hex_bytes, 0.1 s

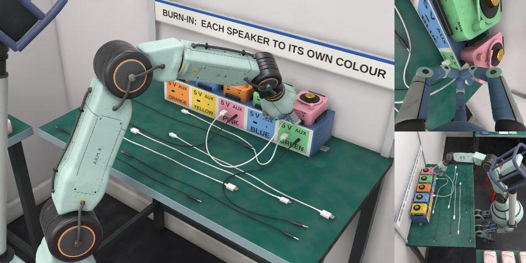R 256 706 1169, 39 78 50, 92 -39 -10, 0, tips 0 -9 133, 5 3 131, -8 5 133. Base. Camera 828, 0 54 84, 100 -1 0

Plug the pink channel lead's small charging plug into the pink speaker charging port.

80C7FF8067D47DB846FF2800800800800800800800800800800800800
